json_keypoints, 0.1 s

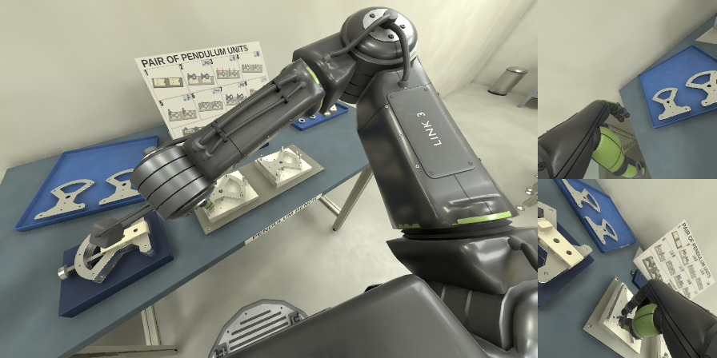R 370 30 71, 10 -22 -97, 96 28 4, 0, tips 14 37 125, 16 55 126, 6 43 69, -10 41 61, -21 40 55. L 420 481 181, 1 0 -100, -96 -26 0, 80, tips 15 1 124, 24 -95 125, 7 -94 125, -10 -40 66, -22 -39 60. Base. Camera 96 -23 408, 64 -22 -73, -33 -94 0
{"right": {"points": [357.9, 56.3, 187.5, 360.9, 27.5, 70.6, 380.1, 33.0, 71.5], "thumb": [14.2, 37.2, 124.9], "index": [16.2, 54.8, 126.5], "middle": [6.4, 43.4, 68.9], "ring": [-9.6, 41.1, 60.7], "little": [-21.2, 40.0, 55.3]}, "left": {"points": [418.8, 481.3, 300.9, 371.1, 467.5, 180.6, 467.9, 494.0, 181.1], "thumb": [15.0, 0.9, 124.3], "index": [24.1, -94.9, 125.3], "middle": [6.7, -94.1, 125.1], "ring": [-9.9, -40.2, 66.1], "little": [-21.6, -38.7, 59.6]}, "base": [0.0, 0.0, 0.000]}

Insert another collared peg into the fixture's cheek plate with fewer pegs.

{"right": {"points": [357.7, 57.6, 184.6, 360.4, 28.7, 67.7, 380.0, 34.4, 68.6], "thumb": [15.1, 43.1, 123.4], "index": [17.1, 48.7, 124.8], "middle": [6.4, 43.4, 69.7], "ring": [-9.7, 41.2, 60.4], "little": [-20.9, 40.1, 55.4]}, "left": {"points": [418.7, 481.4, 300.9, 370.9, 467.5, 180.7, 467.8, 494.0, 181.1], "thumb": [15.0, 0.8, 124.3], "index": [24.0, -95.6, 125.2], "middle": [6.8, -93.9, 125.1], "ring": [-9.9, -40.2, 66.3], "little": [-21.3, -38.8, 58.7]}, "base": [0.2, -0.2, 0.000]}
